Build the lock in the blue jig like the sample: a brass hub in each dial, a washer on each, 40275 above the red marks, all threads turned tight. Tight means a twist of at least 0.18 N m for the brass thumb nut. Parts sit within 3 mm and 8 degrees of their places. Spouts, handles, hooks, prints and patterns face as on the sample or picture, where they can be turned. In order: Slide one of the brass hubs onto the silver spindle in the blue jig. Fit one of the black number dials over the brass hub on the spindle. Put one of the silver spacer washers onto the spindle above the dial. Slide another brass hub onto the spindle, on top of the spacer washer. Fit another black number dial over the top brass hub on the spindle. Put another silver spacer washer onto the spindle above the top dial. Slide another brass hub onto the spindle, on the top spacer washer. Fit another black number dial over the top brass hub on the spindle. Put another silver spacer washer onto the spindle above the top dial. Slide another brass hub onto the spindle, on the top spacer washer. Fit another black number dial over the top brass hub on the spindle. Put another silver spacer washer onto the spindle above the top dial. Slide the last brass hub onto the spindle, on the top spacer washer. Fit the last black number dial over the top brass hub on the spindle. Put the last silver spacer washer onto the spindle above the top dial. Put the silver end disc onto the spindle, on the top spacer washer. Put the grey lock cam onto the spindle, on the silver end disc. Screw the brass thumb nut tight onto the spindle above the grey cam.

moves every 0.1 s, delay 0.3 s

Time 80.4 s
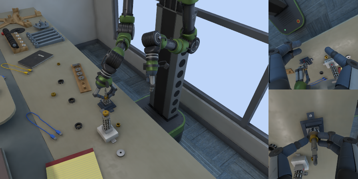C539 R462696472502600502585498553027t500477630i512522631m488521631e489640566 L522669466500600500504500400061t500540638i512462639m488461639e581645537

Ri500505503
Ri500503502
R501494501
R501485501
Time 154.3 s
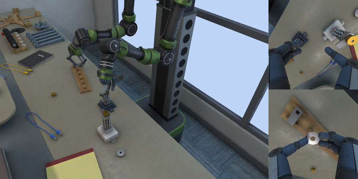C539 R407695553500600500597500474023t500479629i512520630m488520630e491649603 L471669443500600502483502402061t500539638i512462639m488461639e539646503

R544476435500479499500 L524499418498477500500
R544479434500479499500 L524501421499478500500
R544482433500479499500 L522505426499480500500
R545485433499480499500t500505498 L517519444499485500500
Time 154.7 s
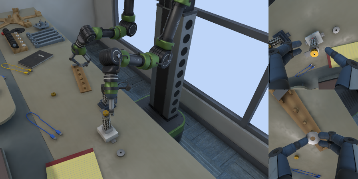C539 R420686534499600500600501496023t500479629i512520630m488520630e489649599 L479669417500600501510501401061t500539638i512462639m488461639e533642490

R546487433499480500500 L511533464
R546489433499481500500 L506545483499496500500
R545491433499482500500 L503550494
R545494433499483499500 L501552500
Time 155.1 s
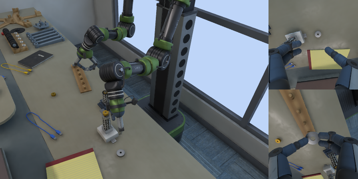C539 R434680513500600501598500519023t500479629i512520630m488520630e487648590 L485672395500600501530501405061t500539638i512462639m488461639e531636478

R543496434499485499500 L501553502
R541498439500486499500 L500549502499500500500
R537498445500488500500 L500544502
R532499454499490500500 L500534502
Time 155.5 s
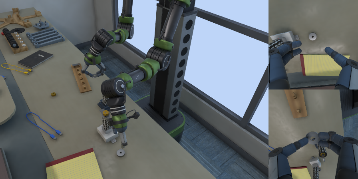C539 R449678492500600500593500537023t500479629i512520630m488520630e487644577 L487688391500600501532501405061t500539638i512462639m488461639e531636478

R526499463499493500500 L500524502
R519499473499495500500 L500514502
R513499481499496500500
R508499489
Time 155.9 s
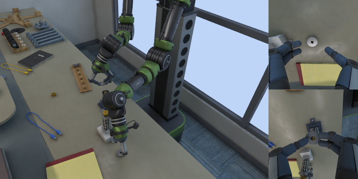C539 R460678475500600501587500549023t500479629i512520630m488520630e489640566 L487702392500600500532500405061t500539638i512462639m488461639e531636478

hold
hold
hold
hold
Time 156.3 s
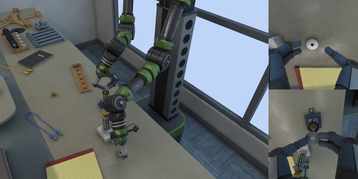C539 R465678468499600500585500553023t500479629i512520630m488520630e489638562 L487705392500600500532500405061t500539638i512462639m488461639e531636478

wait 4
R500499503
hold
L500498502
hold
hold
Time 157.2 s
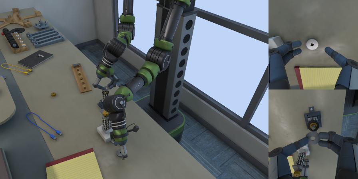C539 R465677468500600500585500553023t500479629i512520630m488520630e489638562 L487705392500600500532500405061t500539638i512462639m488461639e531636478

R500499501
hold
R500499502 L500500501t500496494i500504494m500504494
R498499506500500501500 L500505501t500495493i500505493m500505493
R496500511499500502500 L500511502t500495493i500505493m500505493
R495501514499500503500 L500516503t500495496i500505496m500505496
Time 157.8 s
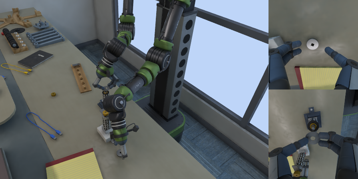C539 R465677468500600500585500553023t500479629i512520630m488520630e489638562 L486705392500600500532500405059t500539637i512463638m488462638e531636478

R495504514 L500518503t500495498i500505498m500505498
R497507510 L500516502t500495499m500505499
R498510506 L500512501t500495500i500505500m500505500
R500513503 Lt500495500i500505500m500505500
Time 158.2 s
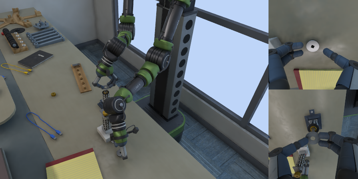C539 R463678471497600499585503553023t500479629i512520630m488520630e490640566 L486709392500600500532500405045t500532630i512470631m488469631e531636478

R500514502 L501503501t500495500i500505500m500505500
R501514501 Lt500495500i500505500m500505500
R500513501 Lt500495500i500505500m500505500
R500511501 Lt500499499i500501499m500501499
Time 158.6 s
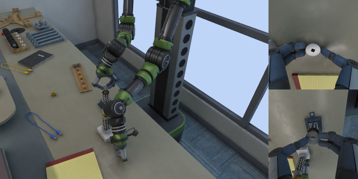C539 R463682473497600499585503553023t500479629i512520630m488520630e490641567 L486712392500600500532500405034t500526630i512475631m488475631e530635477

R500509501 Lt500497498i500502498m500502498
R500507501 Lt500495497i500503498m500503498
Lt500494497m500504498
R501502501 Li500504499
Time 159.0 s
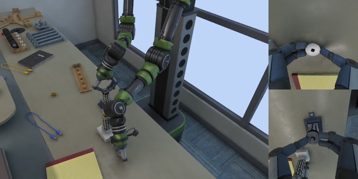C539 R463686473497600499585503553023t500479629i512520630m488520630e490641568 L486712392500600500532500405032t500525629i512476631m488476631e530635477

Lt500495498
hold
R500500501
hold
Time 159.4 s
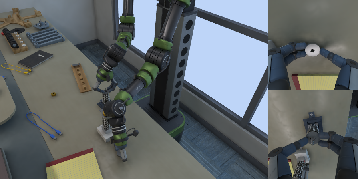C539 R463687472497600499585503553023t500479629i512520630m488520630e490641568 L486713392500600500532500405031t500524628i512476630m488477630e530635477

hold
Rt500504498i500497499m500497499 L500489501
R500497501t500501500i500499500m500499500 L500478501
R500489502t500499500i500501500m500501500 L500461501
R499479503499502500500t500498500i500502500m500502500 L500448501
R495470511499512500500t500496500i500504500m500504500 L500439502
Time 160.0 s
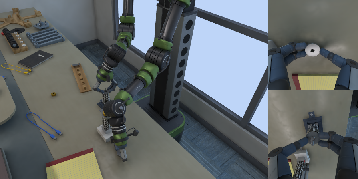C539 R463687472497600499585503553023t500479629i512520631m488520631e490641568 L486710392500600500532500405031t500524628i512476630m488477630e530636478

R489467520499524500500t500495500i500505500m500505500 L500435502
R482474530499537500500t500492500i500508500m500508500 L500433502
R478485537499545499500i500506500 L500434504
R477496540496549499500 L496440515500504500500
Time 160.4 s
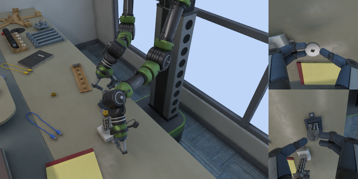C539 R461680475497600498590504544030t500476629i512523631m488523631e490641568 L486694392500600500532500405031t500524628i512476630m488477630e532637479

R476501541493551500500 L491450530500508500500
R477503541487550501500 L485467549500513500500
R478504541481548502500 L481482564500518499500
R479505540476546503500 L479494573500521499500
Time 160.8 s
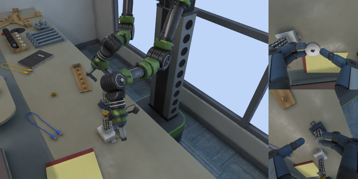C539 R454677486497600496600503495042t500470629i512529631m488529631e488642570 L485675395499600500529500404031t500524628i512476630m488477630e531637480

R480506539473544503500 L478499577500523500500
R481506538472544501500 L477502578501524500500
R480507537472543499500 L477504578501524500500
R480507537472544497500 L476506578501525500500
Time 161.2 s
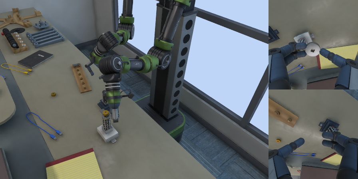C539 R447678497489596476585497447042t500470629i512529631m488529631e488646582 L478671416500600499509499400031t500524628i512476630m488477630e534643492

R479508538473544495500 L476507578501526500500
R479508538474544492500 L477508577501527500500
R479508538475543490500 L478508575500527500500
R479508538477543487500 L480508569500525500500
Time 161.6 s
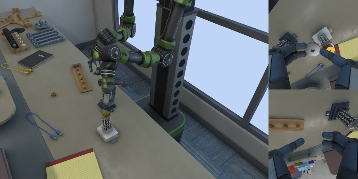C539 R440680508475587457551474418042t500470629i512529631m488529631e491649597 L470672440500600500482500402031t500524628i512476630m488477630e540646504

R479508538478543486500 L482507562500523500500
R479508538479543484500 L485507552501519501500
R479509538481542483500 L488506543501516501500
R478508537482542482500 L491505533501512501500
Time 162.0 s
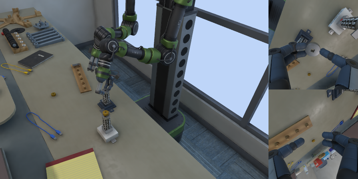C539 R433683519464578449506448415042t500470629i512529631m488529631e494650606 L463675462501600499456499410031t500524628i512476630m488477630e545648511

R479509536483542481500 L493503523501509500500
R479508536483542481500 L496502514t500496499i500505498
R479508536483542480500
R479508536484542480500
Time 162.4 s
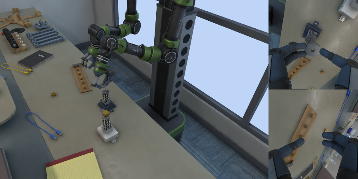C539 R425686531456576453459436435042t500470629i512529631m488529631e497649610 L459677474500600499442499418031t500524628i512476630m488477630e547649514

R479508535485543480500
R479508535487543480500 L501499501
R479507534488543479500
R479507534489543478500
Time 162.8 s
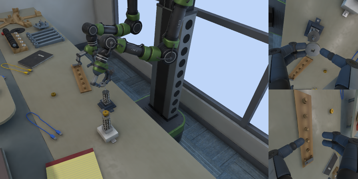C539 R418688542453579460423441474042t500470629i512529631m488529631e499649610 L458677475500600500441500420031t500525629i512476630m488477630e547649514

R479507534491544477500
R479507533493544477500
R478507533494544476500
R479507532496545476500
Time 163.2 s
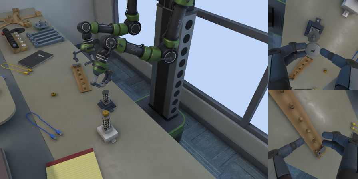C539 R411691553457586472410461521042t500470629i512529631m488529631e497649608 L458677476500600500441500419031t500525629i512476630m488477630e547649514

R479507532498544475500
R480507529501542475500
R482507527502539475500
R485508523503534479500
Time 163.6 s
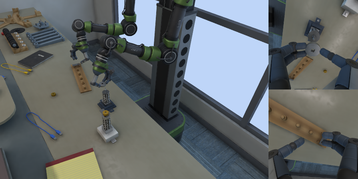C539 R404694563471595486424486563042t500470629i512529631m488529631e490649605 L458677476500600500441500419031t500525629i512476630m488477630e547649514

R488509520503529484500
R492508514503520488500
R495506509503512490500
R498504504
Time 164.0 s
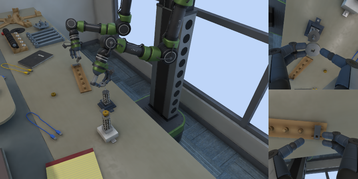C539 R399697571491600496452499588042t500470629i512529631m488529631e480648604 L458677476500600500441500419031t500525629i512476630m488477630e547649514

hold
R500501500501501499500
R501499500
hold
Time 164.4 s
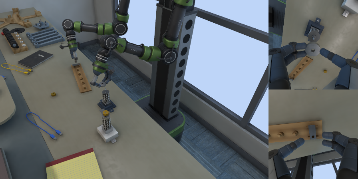C539 R397699573500600499462500592042t500470629i512529631m488529631e476648604 L458677476500600500441500419031t500525629i512476630m488477630e547649514

hold
hold
hold
hold
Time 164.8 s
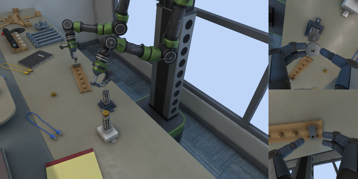C539 R397699573500600500462500593042t500470629i512529631m488529631e476648604 L458677476500600500441500419031t500525629i512476630m488477630e547649514

hold
R502499499 L502500499
hold
hold
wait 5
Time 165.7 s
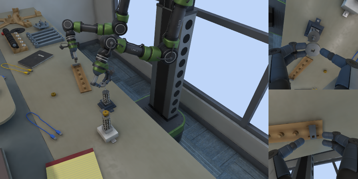C539 R398699573500600500462500593042t500470629i512529631m488529631e476648604 L459677475500600500441500419031t500525629i512476630m488477630e547649514

L505499497
L509500493499501501500
L511501491
L511503492
L508506494
L505510497
L502512499
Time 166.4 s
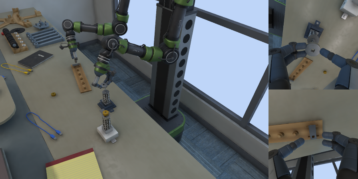C539 R398699573500600500462500593042t500470629i512529631m488529631e476648604 L461678473500600499440499420031t500525629i512476630m488477630e550649514

L501511500
L501508500
hold
L501501500
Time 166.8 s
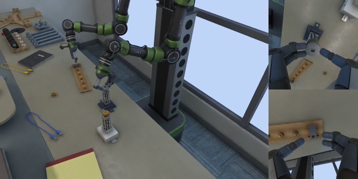C539 R398699573500600500462500593042t500470629i512529631m488529631e476648604 L462681472500600499440499420031t500525629i512476630m488477630e551649515

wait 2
L501502500m500503500
L501506500
L501509500
L501509500
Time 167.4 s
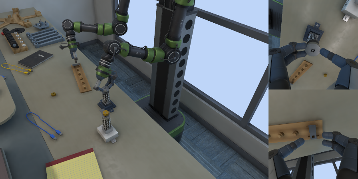C539 R398699573500600500462500593042t500470629i512529631m488529631e476648604 L462682472500600499440499420031t500525629i512476630m488477630e552649515

L501507500
L501505500
hold
hold
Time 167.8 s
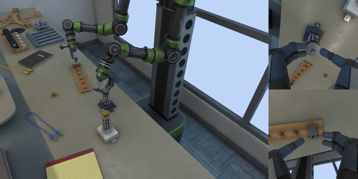C539 R398699573500600500462500593042t500470629i512529631m488529631e476648604 L462685472500600499440499420031t500524629i512476630m488477631e552649515

hold
hold
hold
hold
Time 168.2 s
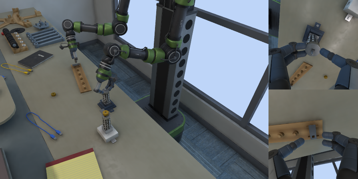C539 R398699573500600500462500593042t500470629i512529631m488529631e476648604 L462686472499600499440499420031t500524629i512476630m488477631e553649515

hold
R501507500500499500500t500505500i500495500m500495500 Lt500498499i500503498m500502499
R501515501 L501498501t500500499i500501500m500501500
R501521501i500495500m500495500 L501491501t500502500i500498500m500498500
R501522501500499500500t500505500i500495500m500495500 L502481500500499500500t500503500i500497500m500497500
R501519500t500504500i500495500m500495500 L507466496500497500500t500504500i500495500m500495500
R501514500t500504500i500495500m500495500 L514455491500494500500t500509504i500491504m500490503
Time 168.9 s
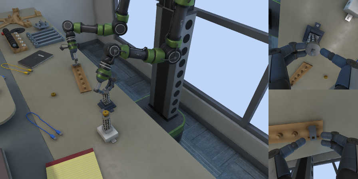C539 R398702573500600500461500592034t500474629i512525631m488525631e476648604 L462686472500600499440499420033t500526629i512476630m488476631e552649515

R501508500t500504500i500495500m500495500 L525449482500490500500t500509505i500491505m500490504
Rt500504500i500495500m500495500 L535447475500485500500
R501501500t500504500i500495500m500495500 L543448470500482499500
Rt500504500i500495500m500495500 L547449468501479499500m500499501
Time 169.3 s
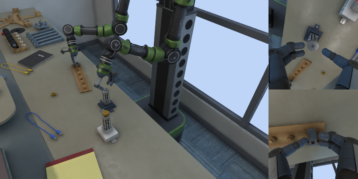C539 R398708573500600500461500592023t500479629i512519631m488519631e476648604 L465674470499600499444499417049t500534632i512468633m488468633e551649514

Rt500504500i500495500m500495500 L548451468501478499500
Rt500501500i500499500m500499500 L547454469500478500500
Rt500502498i500498498m500498498 L544459470500479500500
Rt500502498 L540465473500481499500
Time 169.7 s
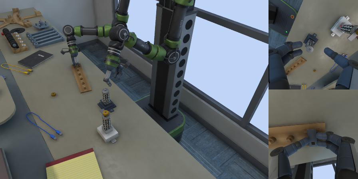C539 R398708573500600500461500592015t500483629i512515631m488515631e476648604 L479658461499600500463500407055t500537634i512465635m488464635e550649512

Rt500504498i500497498m500497498 L536477476500483499500
L530488479500485499500
Rt500502500 L523499485500489499500
L515505490500493499500
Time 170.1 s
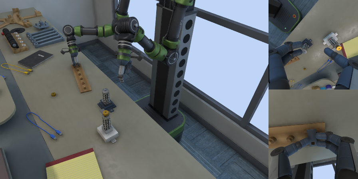C539 R398708573500600500461500592012t500484628i512514630m488514630e476648604 L492646452499600500483500401055t500537634i512465635m488464635e547648508

hold
L504504498500498500500
hold
hold
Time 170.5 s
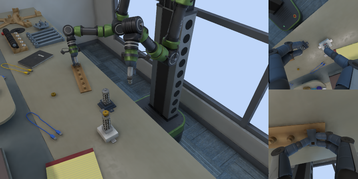C539 R398708573500600500461500592012t500484628i512514630m488514630e476648604 L498647448500600500493500400055t500537634i512465635m488464635e548648507

hold
hold
R501490500499500502500
R502480499499498505500
R506467494497490510500
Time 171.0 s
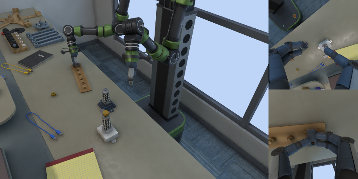C539 R398708573500600500461500592012t500484628i512514630m488514630e476648604 L498647448500600500494500400055t500537634i512465635m488464635e548648508

R511461488497479515500 L501499501
R515466482496469521500
R519476478497462525500
R520485475498458527500
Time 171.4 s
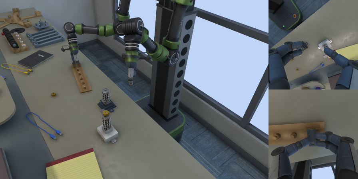C539 R399700572492600497453499588012t500484629i512514630m488514630e480648604 L498647448500600500494500400055t500537634i512465635m488464635e548648508

R520490473500457528500
R520491472503456526500
R521492471506456524500
R521492471508455523500
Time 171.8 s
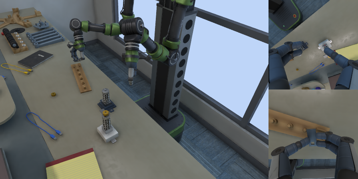C539 R404694564468594486423483561012t500484629i512514630m488514630e491649606 L498647448500600500494500400055t500537634i512465635m488464635e548648508

R521492471510455522500
R520492471511456522500
R520492470513456521500
R520491470514457520500
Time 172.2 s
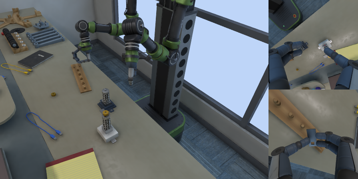C539 R410691555454585473411458518012t500484629i512514630m488514630e498649608 L498647448500600500494500400055t500537634i512465635m488464635e548648508

R521492470516457519500
R521491470517457519500
R520491469517457520500
R520491469518458519500
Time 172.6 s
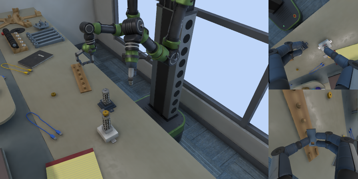C539 R416689545451578462426440471012t500484629i512514630m488514630e500649610 L498647448500600500494500400055t500537634i512465635m488464635e548648508

R520491469519458518500
R520491469520458516500
R520491468521458515500t500503498i500499500m500499500
R520491468522457514500
